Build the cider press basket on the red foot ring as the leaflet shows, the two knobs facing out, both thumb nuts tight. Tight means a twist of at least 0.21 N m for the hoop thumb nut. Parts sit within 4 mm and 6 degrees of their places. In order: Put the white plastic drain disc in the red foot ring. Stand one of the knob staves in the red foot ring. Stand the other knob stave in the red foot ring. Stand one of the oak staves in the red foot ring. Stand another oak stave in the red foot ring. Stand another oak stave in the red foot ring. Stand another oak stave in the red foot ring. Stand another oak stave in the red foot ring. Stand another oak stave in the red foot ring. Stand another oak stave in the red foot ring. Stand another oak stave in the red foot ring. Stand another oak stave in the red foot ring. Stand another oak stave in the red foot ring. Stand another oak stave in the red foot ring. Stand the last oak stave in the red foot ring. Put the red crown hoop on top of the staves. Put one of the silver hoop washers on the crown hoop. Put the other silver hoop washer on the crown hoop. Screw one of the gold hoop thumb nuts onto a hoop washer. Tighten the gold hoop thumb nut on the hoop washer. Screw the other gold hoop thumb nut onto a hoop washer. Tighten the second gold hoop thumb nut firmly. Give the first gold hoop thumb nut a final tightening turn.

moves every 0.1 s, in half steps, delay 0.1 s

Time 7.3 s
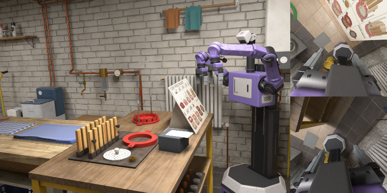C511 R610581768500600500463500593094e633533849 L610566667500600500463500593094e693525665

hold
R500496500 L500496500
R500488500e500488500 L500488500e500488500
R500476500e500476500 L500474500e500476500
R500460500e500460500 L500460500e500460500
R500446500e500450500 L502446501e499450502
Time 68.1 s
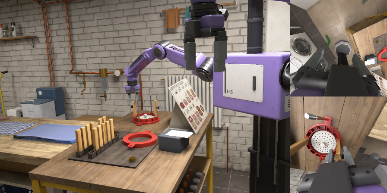C511 R476596677499600501400500494032e524506617 L536518418500600500449500586094e618477430

R500496500
R500482500
R501462498
R499428496
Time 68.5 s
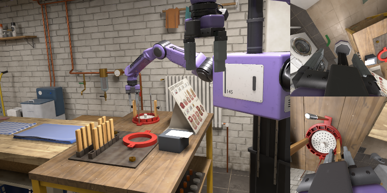C511 R476594677499600501400500494032e524506617 L536518418500600500449500586094e618477430

R498402487498502499500e508456475
R489408455498506499500
R479430415499508497500
R466460382501510498500
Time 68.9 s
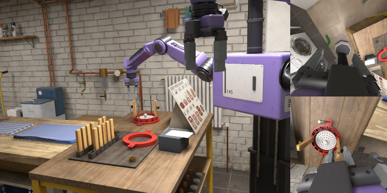C511 R475581674499600500400499495032e525500613 L537518418500600500449500586094e618477430

R460480363501512498500
R460494357500514500500
R460502355498514499500
R460506355498514499500e489476408
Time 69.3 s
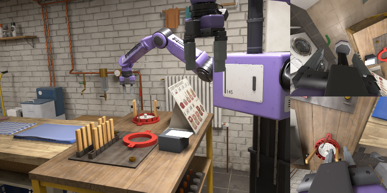C511 R469578653500600501400500502032e524491600 L536518418500600500449500586094e618477430

R460508355498512499500e487486410
R460510355498512499500
R460510355498514499500
R460510357498514499500
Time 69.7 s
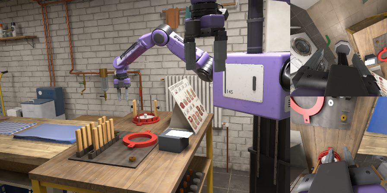C511 R462579631500600501400500509032e522488585 L536518418500600500449500586094e618477430

R460510357498514499500
R460510357498512499500e496508421
R460510357500512500500
R460510355500512500500
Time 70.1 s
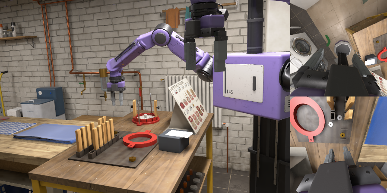C511 R456580609500600500401500516032e521488573 L536518418500600500449500586094e618477430

R460510355500514500500
R460510355498514499500
R462510358498514499500e497530436
R460510357497514501500
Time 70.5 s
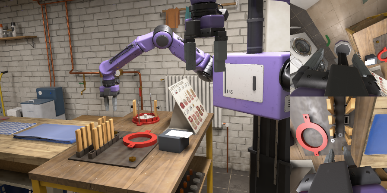C511 R449582586500600501403500524032e521490562 L536518418500600500449500586094e618477430

R460510357497512501500
R460510357499512502500
R460510357500512500500
R461510359500514500500
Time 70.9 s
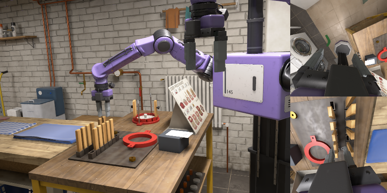C511 R443584564500600500405500530032e520496553 L536518418500600500449500586094e618477430

R463508366498512499500
R470508390498510499500
R478506417498508499500
R486504451
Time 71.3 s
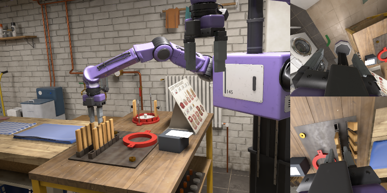C511 R437585544501600500407500537032e518504547 L536518418500600500449500586094e618477430

R493500477499502502500
hold
R501500498
hold
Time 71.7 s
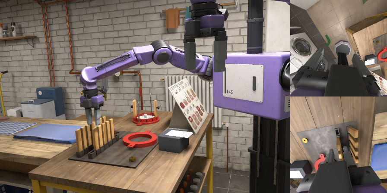C511 R436585539500600500408500538032e517508546 L536518418500600500449500586094e618477430

hold
R500510500
R500522500e498514493
R500542500e494524492
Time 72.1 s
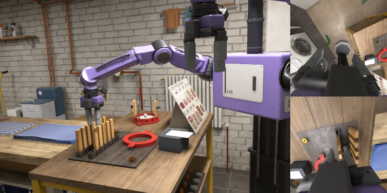C511 R436586539500600500407500538032e517508546 L536518418500600500449500586094e618477430

R500554500e492530491
R500554500
R500546500
R500528500
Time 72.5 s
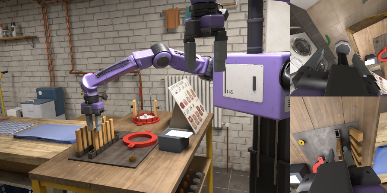C511 R436594539500600500407500538032e516512545 L536518418500600500449500586094e618477430

R502516501
hold
hold
hold
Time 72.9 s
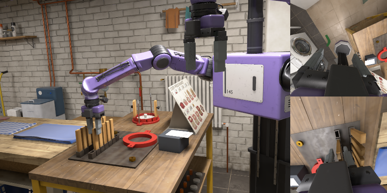C511 R436596539500600500407500538032e515513545 L536518418500600500449500586094e618477430

R500498500500500500468
hold
hold
hold
